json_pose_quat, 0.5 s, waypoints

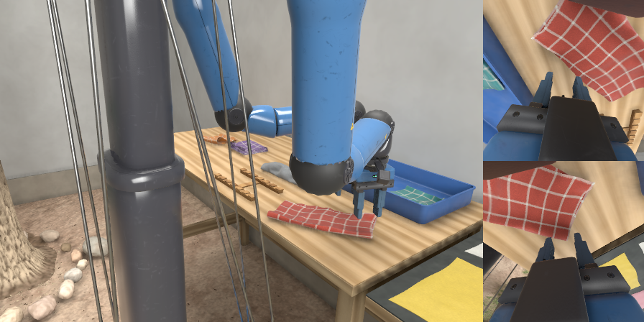R 422 -84 71, 6 -1 -100, 90 -44 5, 41. L 481 39 71, 4 -3 -100, -90 44 -5, 41. Base. Camera -291 -583 478, 52 79 -32, 84 -54 1
{"right": {"position": [0.422, -0.084, 0.071], "rotation": [0.018, 0.849, 0.528, 0.022], "gripper": 0.041}, "left": {"position": [0.481, 0.039, 0.071], "rotation": [0.009, -0.527, 0.849, -0.023], "gripper": 0.041}, "base": [0.000, 0.000, 0.000]}

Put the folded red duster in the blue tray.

{"right": {"position": [0.413, -0.089, 0.037], "rotation": [-0.029, 0.960, 0.280, 0.000]}, "left": {"position": [0.496, -0.036, 0.037], "rotation": [-0.014, -0.278, 0.960, 0.028]}}
